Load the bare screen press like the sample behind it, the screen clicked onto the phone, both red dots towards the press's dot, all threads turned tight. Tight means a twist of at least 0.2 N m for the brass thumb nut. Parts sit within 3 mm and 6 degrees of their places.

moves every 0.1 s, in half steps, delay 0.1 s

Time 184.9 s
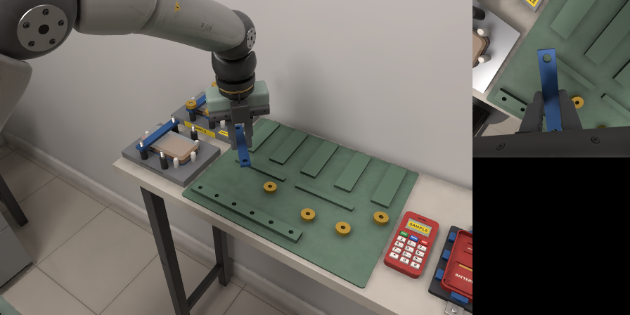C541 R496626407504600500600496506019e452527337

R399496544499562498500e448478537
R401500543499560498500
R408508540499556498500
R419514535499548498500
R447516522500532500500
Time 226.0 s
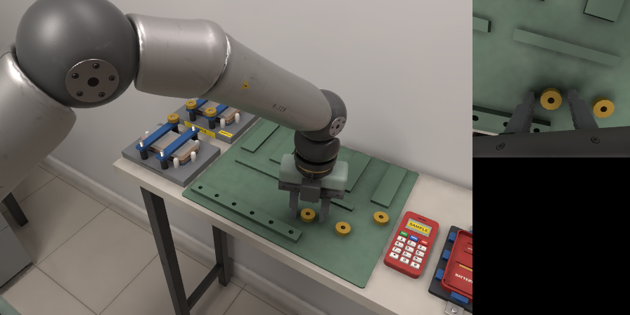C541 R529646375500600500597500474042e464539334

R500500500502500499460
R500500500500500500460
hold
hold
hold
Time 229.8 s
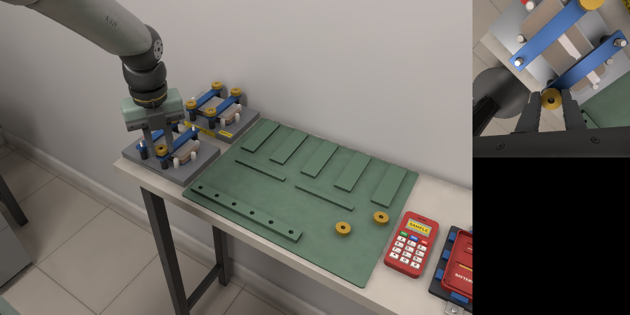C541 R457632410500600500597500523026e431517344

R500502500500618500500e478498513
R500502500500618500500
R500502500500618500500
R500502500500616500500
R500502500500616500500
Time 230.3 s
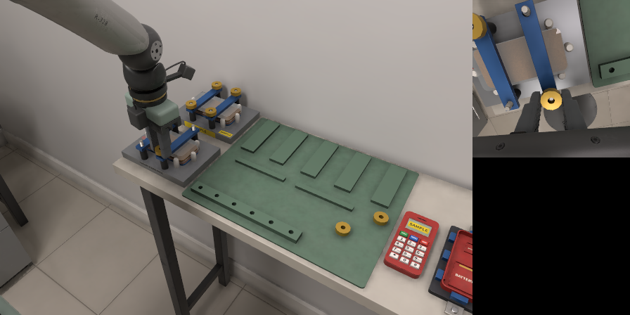C541 R457632410500600500563500422026e424516348

R500502500500618500500
R500502500500618500500
R500502500500618500500
R500502500500616500500
R500502500500616500500
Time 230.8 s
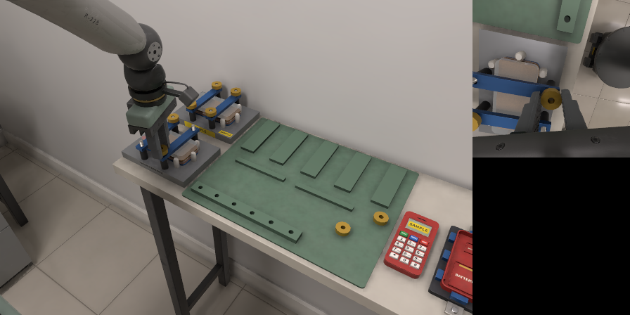C541 R457632410500600500458500409026e417515352

R500502500500618500500
R500502500500618500500
R500502500500616500500e483504514
R500502500500616500500
R500502500500616500500
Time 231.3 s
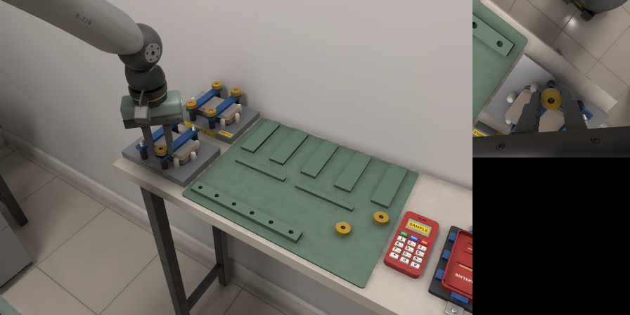C541 R457632410500600500400500497026e411516357

R500502500500610500510
R500502500500568500500
R500500500500524500500
hold
R500500500500490500500
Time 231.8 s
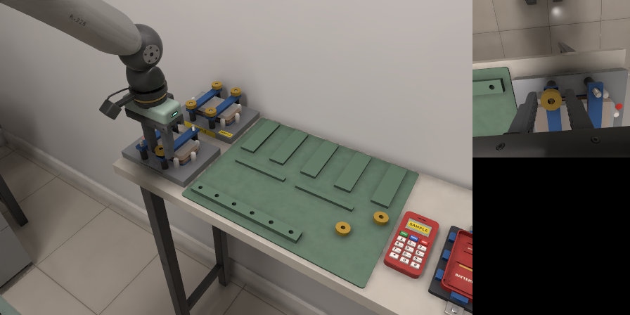C541 R457632410500600500418500558036e406517360

R500500500500448500500
R500500500500406500500
R500500500500386500500
R500500500500382500500
R500500500500382500500
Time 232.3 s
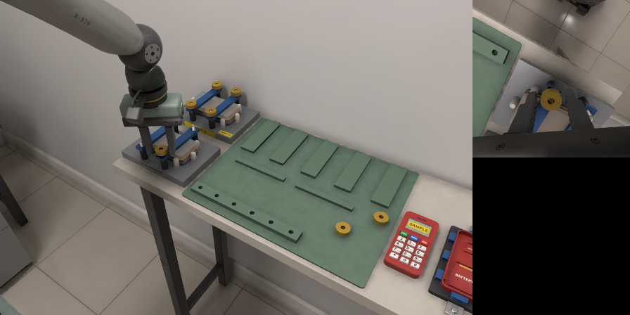C541 R457632410500600500401500490036e410516357

R500500500500384500500
R500500500500382500500
R500500500500382500500
R500500500500382500500
R500500500500382500500
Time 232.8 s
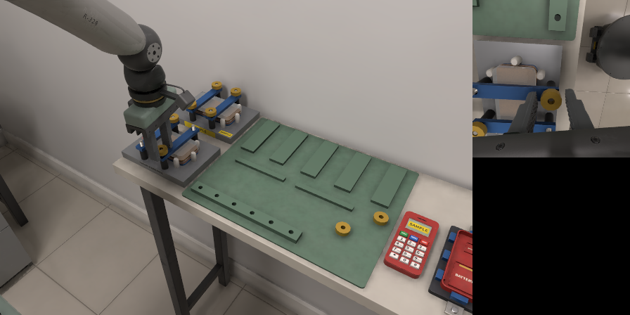C541 R457633410500600500466500406036e416516353

R500500500500384500500
R500500500498384501500
R500500500498382501500
R500500500500382500500
R500500500500382500500
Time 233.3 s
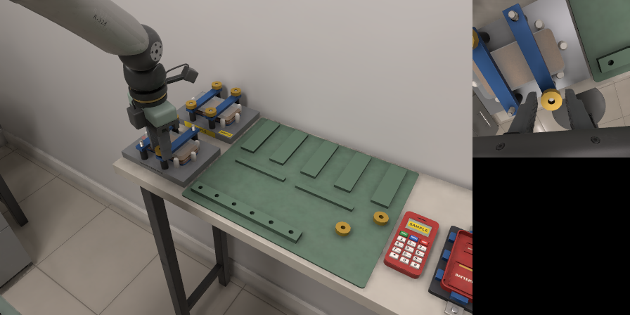C541 R457632410500600500570500428036e423516349

R500500500500382500500
R500500500500382500500
R500500500500382500500
R500502500500382500500
R500500500500384500500
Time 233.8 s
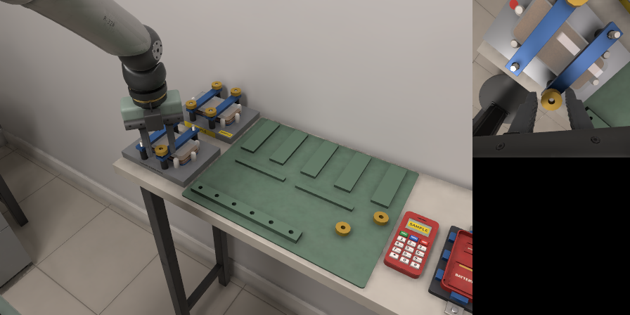C541 R457632410500600500595500532036e430516345

R500500500500384500500
R500500500500382500500
R500500500500382500500
R500500500500382500500e538514478
R500502500500382500500
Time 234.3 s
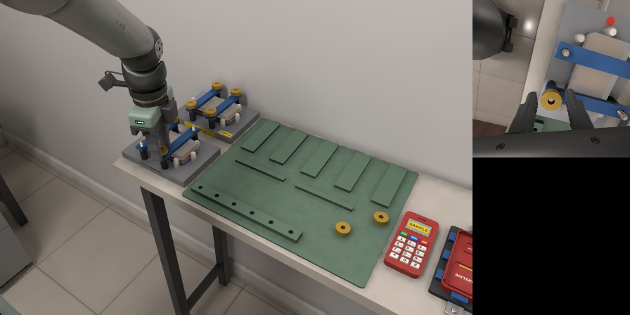C541 R456632410500600500512500599036e438519340

R502500499500384500500
R500500500500384500500
R500500500500392500464
R500500500500432500500
R500500500500476500500
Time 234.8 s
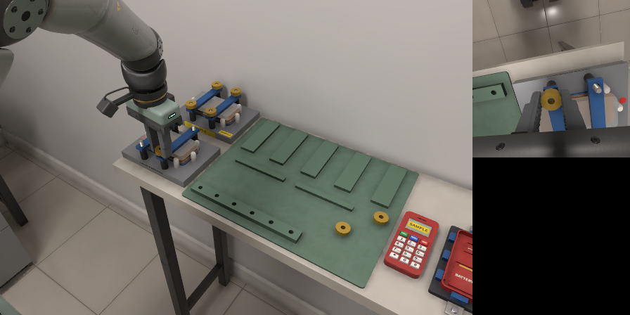C541 R457632410500600500421500561024e448524335

hold
hold
hold
R500500500500550500500
R500500500500600500500
R500500500500618500500
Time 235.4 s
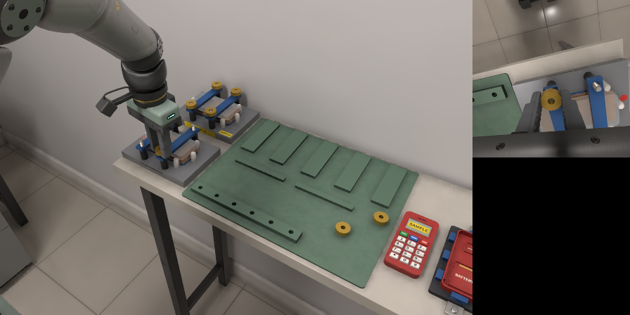C541 R457632410500600500435500576024e447523335

R500500500500618500500
R500500500500618500500
R500500500500618500500
R500500500500618500500
R500500500500618500500
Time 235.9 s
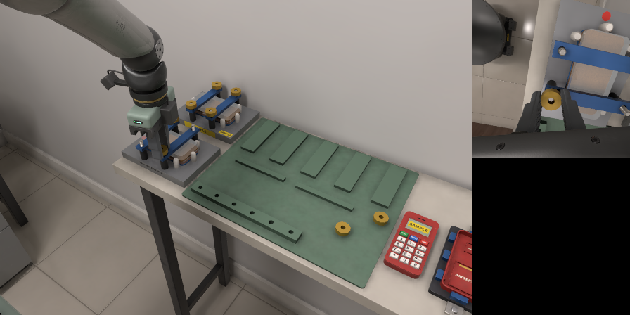C541 R457633410500600500541500591024e437519341

R500500500500616500500
R500500500500616500500
R500500500500618500500
R500500500500618500500
R500500500500618500500
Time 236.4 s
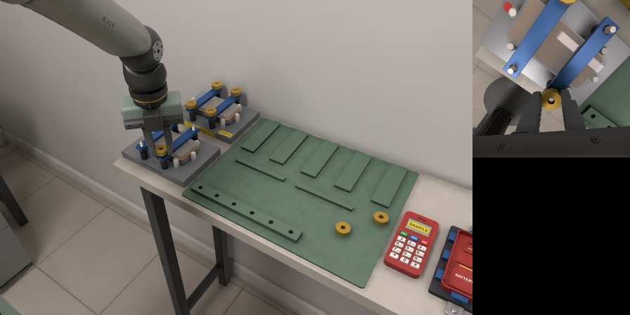C541 R457633410500600500600500503024e429516345

R500500500500618500500
R500500500500618500500
R500500500500618500500
R500500500500618500500e482500513
R500500500500618500500
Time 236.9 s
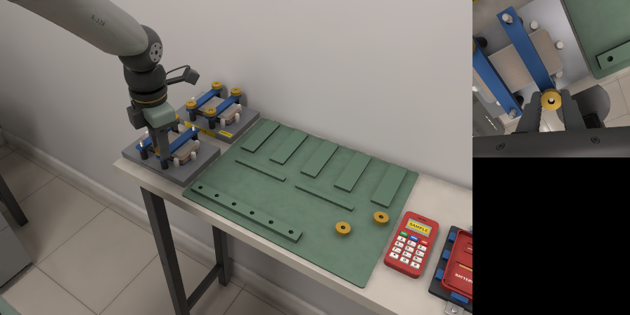C541 R457633410500600500546500411024e422516350

R500500500500618500500
R500500500500616500500
R500500500500618500500
R500500500500618500500
R500500500500618500500
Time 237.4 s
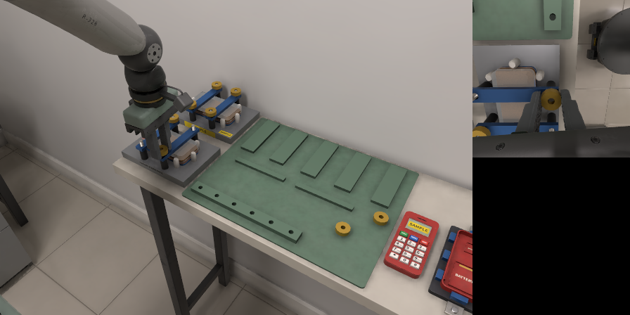C541 R457633410500600500440500420024e416516354

R500500500500618500500
R500500500500616500500
R500500500500616500500
R500500500500618500500
R500500500500610500512
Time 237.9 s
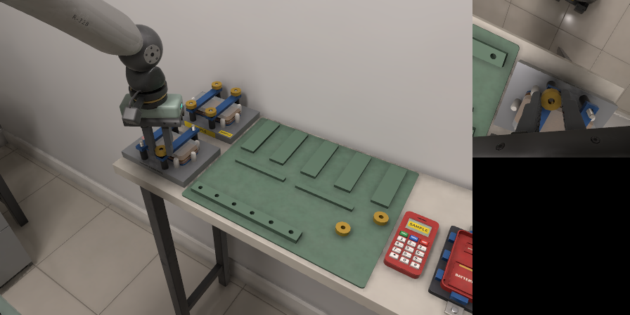C541 R457633410500600500402500519024e409517359

R500500500500568500500
R500500500500524500500
hold
R500500500500490500500
R500500500500448500500
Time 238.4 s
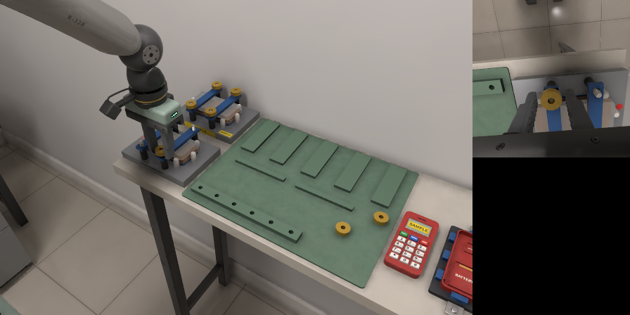C541 R457633410500600500418500557036e405518361

R500500500500406500500
R500500500500386500500
R500500500500382500500
R500500500500382500500
R500500500500382500500
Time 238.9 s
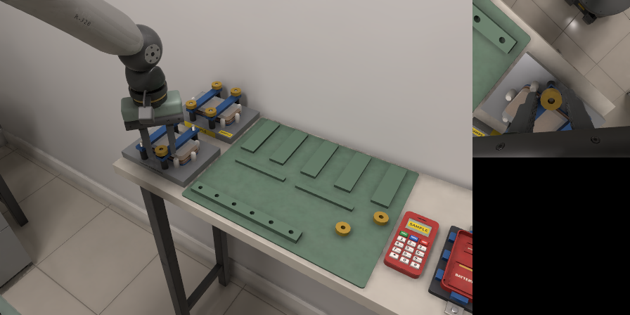C541 R457633410500600500405500468036e410517358

R500500500500382500500
R500500500500384500500
R500500500500384500500
R500500500500382500500
R500500500498382501500
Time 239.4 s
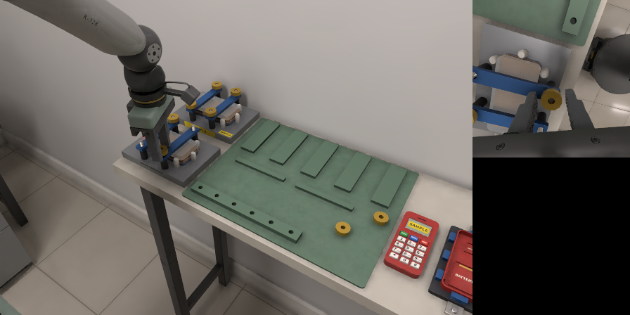C541 R457633410500600500487500401036e417516353

R500500500498382501500
R500500500500382500500
R500500500500382500500
R500500500500382500500
R500500500500384500500
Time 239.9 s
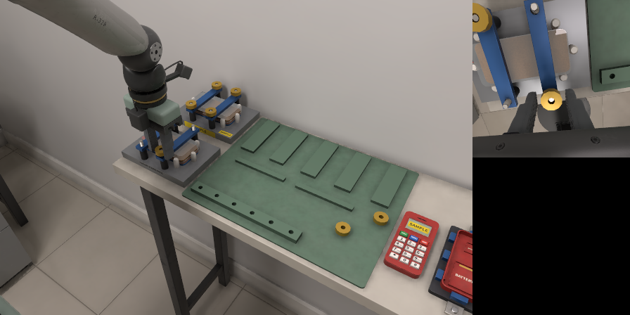C541 R457633410500600500584500446036e423516349

R500500500500384500500
R500500500500382500500
R500500500500382500500
R500500500500382500500
R500502500500382500500e536508482
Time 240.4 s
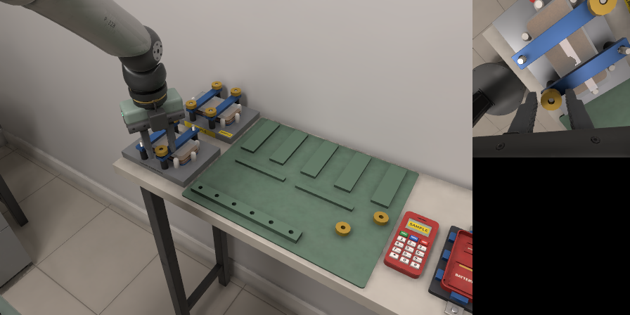C541 R457633410500600500585500552036e430517345

R502500499500384500500
R500500500500384500500
R500500500500382500500
R500500500500382500500
R500500500500382500500
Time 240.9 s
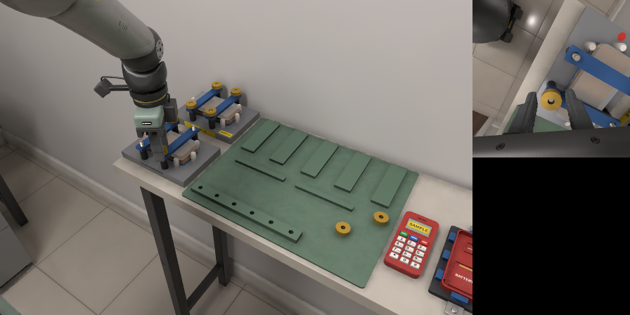C541 R457633410500600500490500599036e439519340

R500500500500382500500
R500500500500392500464
R500502500500434500500
R500500500500476500500
hold
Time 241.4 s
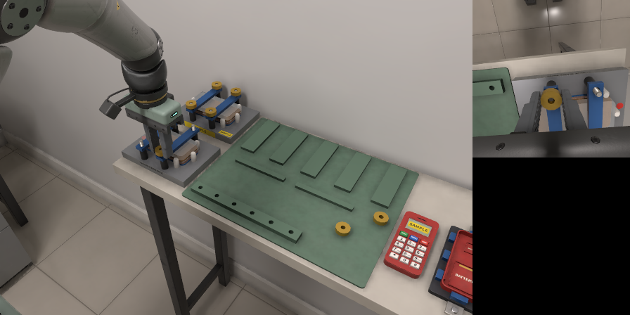C541 R457633410500600500418500557026e448523336

hold
hold
R500502500500550500500
R500502500500600500500
R500502500500618500500
R500502500500618500500
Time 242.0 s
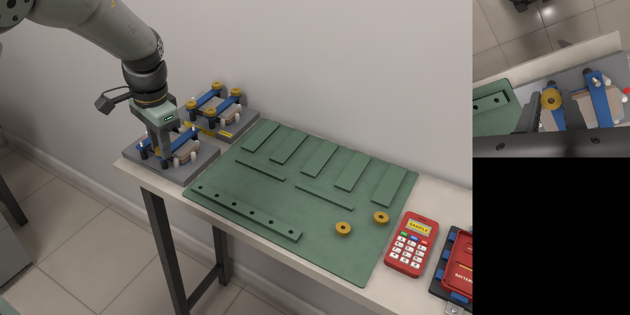C541 R457633410500600500444500583026e444521337

R500502500500618500500
R500502500500618500500
R500502500500618500500
R500502500500618500500
R500502500500618500500
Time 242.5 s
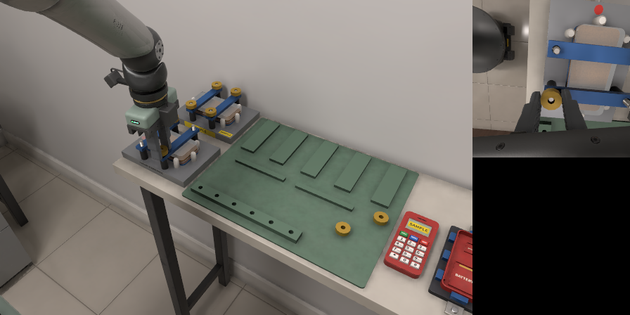C541 R457633410500600500551500586026e435518342

R500502500500618500500
R500502500500616500500
R500502500500616500500
R500502500500618500500e479498512
R500502500500618500500
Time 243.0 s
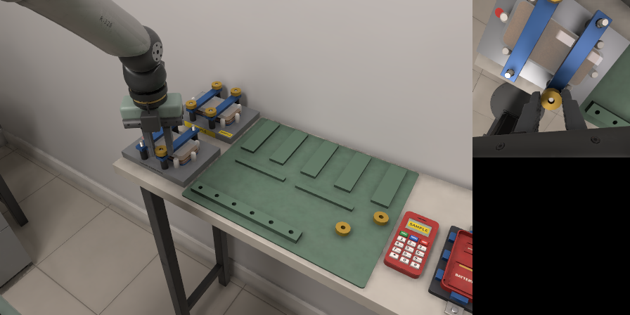C541 R457633410500600500600500492026e426516347

R500502500500618500500
R500502500500618500500
R500500500500618500500
R500500500500618500500
R500500500500618500500
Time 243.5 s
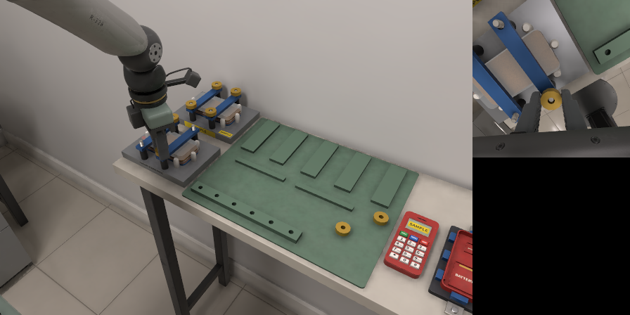C541 R457633410500600500536500407026e420516351

R500500500500618500500
R500500500500618500500
R500500500500616500500
R500500500500618500500
R500500500500618500500
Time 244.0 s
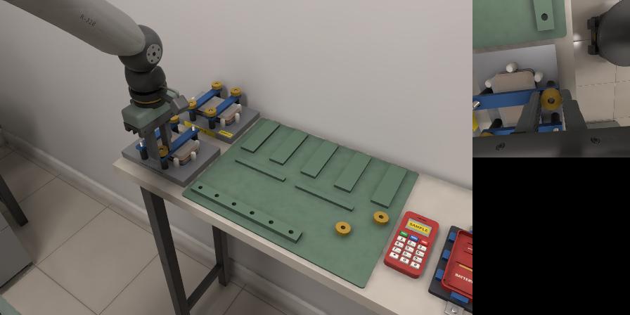C541 R457633410500600500432500427026e413516356

R500500500500618500500
R500500500500618500500
R500500500500618500500
R500500500500608500510
R500500500500568500500
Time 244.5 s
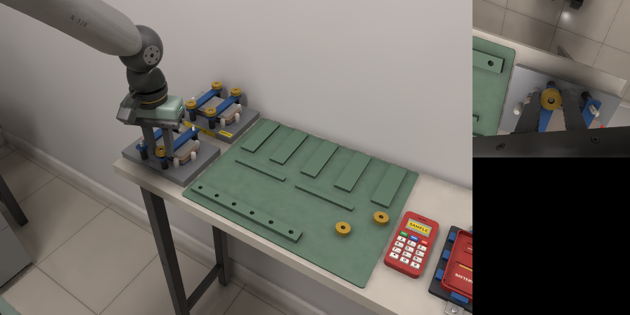C541 R457633410500600500405500530026e406518361

hold
hold
R500500500500492500500
R500500500500450500500
R500500500500406500500e528492480
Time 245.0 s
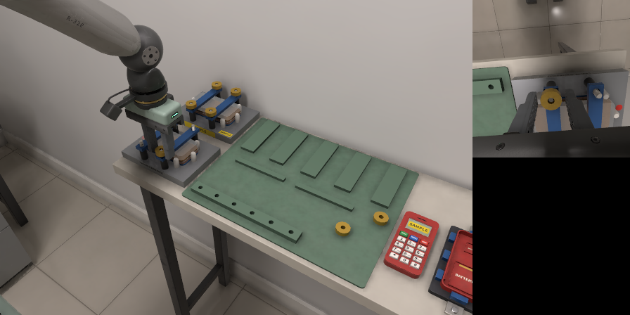C541 R457633410500600500417500555036e404518362

R502500499500386500500
R500500500500382500500
R500500500500382500500
R500500500500382500500
R500500500500382500500
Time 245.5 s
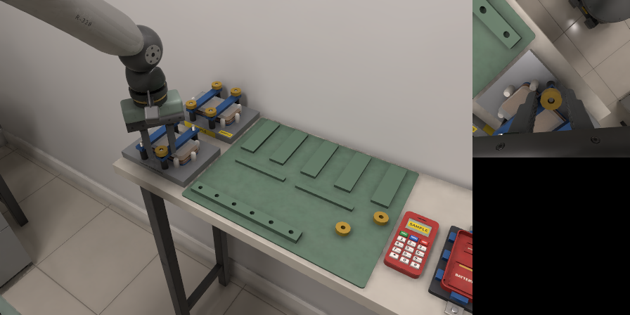C541 R457633410500600500409500458036e411516357

R500500500500382500500
R500500500500382500500
R500500500500384500500
R500500500500382500500
R500500500500382500500
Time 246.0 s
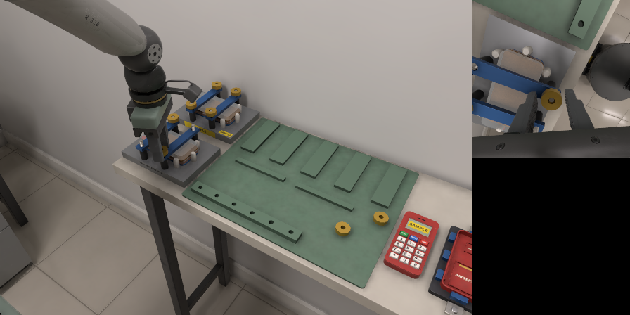C541 R457633410500600500499500400036e418516353

R500500500500382500500
R500500500500382500500
R500500500500382500500
R500500500500384500500
R500502500500384500500
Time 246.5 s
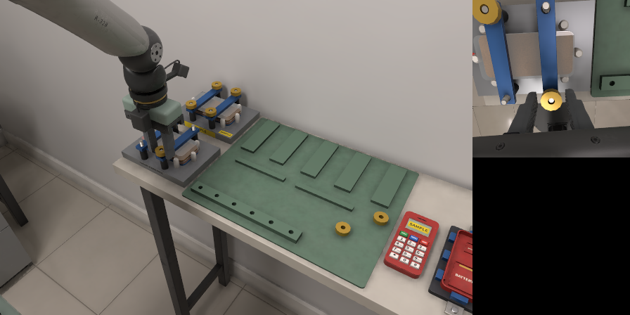C541 R457633410500600500590500456036e424516348

R500502500499382498500
R500500500499382498500e533506481
R500500500500382500500
R502500499500382500500
R499500498500382500500
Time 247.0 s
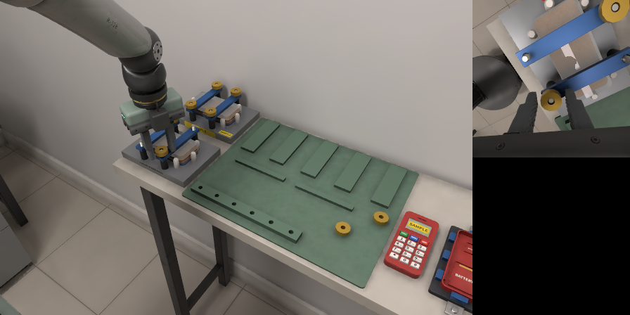C541 R457633410500600500579500561036e433517344

R500500500500382500500
R500500500500384500500
R500500500500384500500
R500500500500384500500
R500500500500382500500
